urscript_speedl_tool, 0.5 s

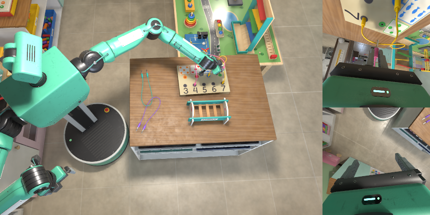R -414 1005 35, 0 100 0, 72 0 69, 110. L 425 1325 776, 68 71 21, -29 0 96, 12. Base. Camera 1491, 1 94 35, 100 -1 0

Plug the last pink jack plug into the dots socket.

speedl(in_tool([-0.001, 0.000, 0.000, 0.00, 0.00, 0.00]), a=5) # right
rq_move(0) # right
speedl(in_tool([0.062, 0.016, 0.097, 0.00, 0.00, 0.00]), a=5) # left
rq_move(254) # left
set_base([0.000, 0.000, 0.000])
